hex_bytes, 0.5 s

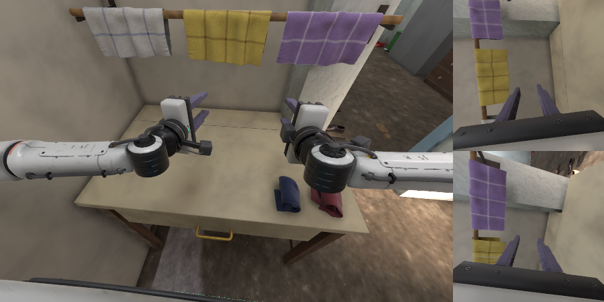R 175 291 405, 6 27 96, -4 96 -27, 48. L -69 290 440, 27 20 94, 2 98 -21, 44. Base. Head 6 49. Camera 1341, 0 75 66, 100 0 0

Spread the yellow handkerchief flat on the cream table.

680685938BF18247D6A0C6E267B8F3B90779872A71800800800800800
